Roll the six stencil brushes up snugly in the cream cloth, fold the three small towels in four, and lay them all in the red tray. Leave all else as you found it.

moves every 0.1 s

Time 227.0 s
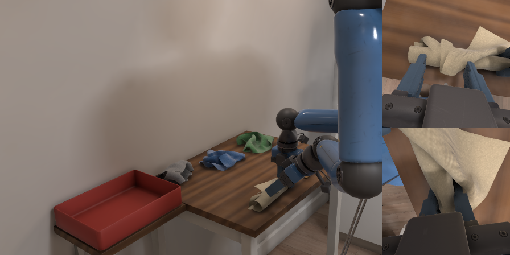C519 R570675589500600500423500564026e645606564 L554661559448573545566501575061e580602455

L502487496495511494500
L502488496494511495500
L501493499493512496500
L500498501492512496500
L498500503492513497500
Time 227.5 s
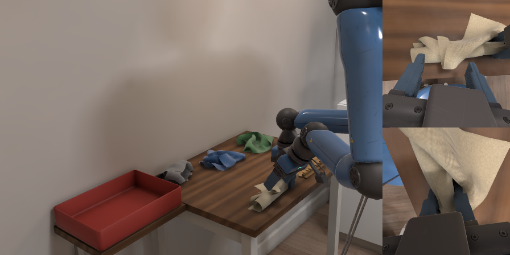C519 R570675589500600500423500564026e645606564 L555657558464581545580502560066e586601453

L497500503492513497500
L497500503492513497500
L497500503492513497503
L497500503492513497500
L497500502492513497500
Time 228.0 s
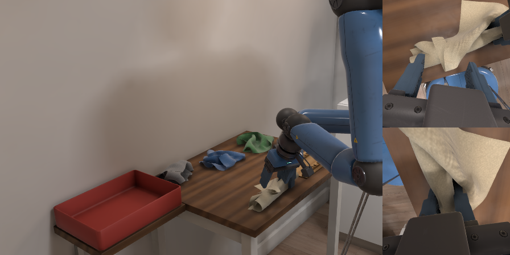C519 R570675589500600500423500564026e645606564 L553657559479590539592504539066e589604461

L496500502492512497500
L496500503492512497500
L497501503491513497500
L497501502491513497500
L497500502492513497500
